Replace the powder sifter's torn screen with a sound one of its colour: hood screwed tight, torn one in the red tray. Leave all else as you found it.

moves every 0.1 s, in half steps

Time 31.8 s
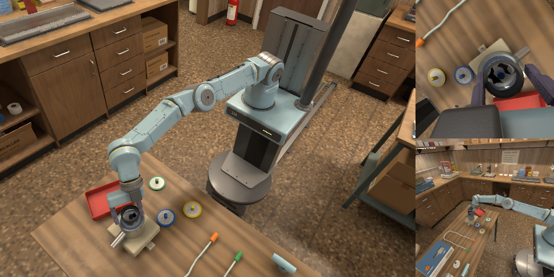C547 R462700351522587455410501456064e503646436

R504500495500524500500
R506498495500532500500
R507500491500538500500
R503498487500552500500e518440496
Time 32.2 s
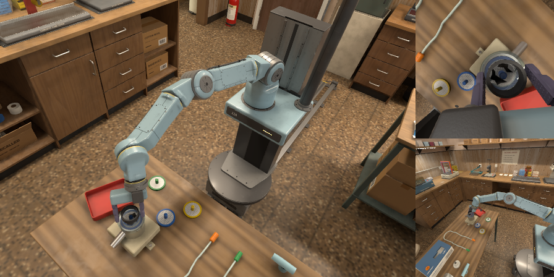C547 R463700350512587451403500477064e501634441

R499500482500566500500e539440480
R496500479500572500500e551452464
R491500483500574500500
R488500483500574500500
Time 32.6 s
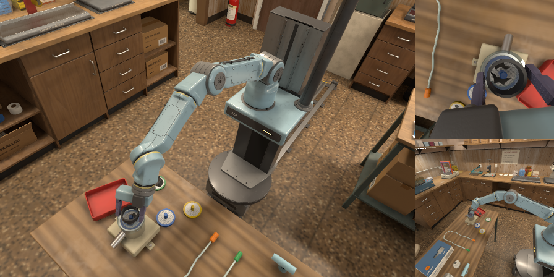C547 R462700346486587452404500529064e511624434

R488498483500574500500
R485498483500576500500
R481500485500580500500
R483500489500576500497
